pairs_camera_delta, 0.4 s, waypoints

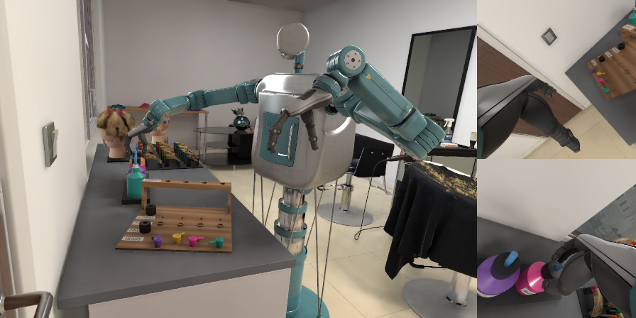R -445 -26 1362, -6 97 25, -97 -12 23, 44, tips 15 17 124, 23 76 125, 6 77 125. L 131 -31 736, -6 97 24, 93 -3 36, 96, tips 15 12 123, 21 -106 124, 4 -106 125. Base. Camera 476, 6 -97 -24

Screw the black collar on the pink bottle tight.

R: position x=-1 y=-1 z=-1 rotation rx=+2.2 ry=-44.4 rz=-11.4 grip=+1 thumb thumb_x=+0 thumb_y=-1 thumb_z=+0 index index_x=+0 index_y=+0 index_z=+0 middle middle_x=+0 middle_y=+1 middle_z=+0 | L: position x=+0 y=-1 z=+0 rotation rx=+0.3 ry=-0.5 rz=-0.1 | base forward=+0 left=+0 turn_left=+0.0
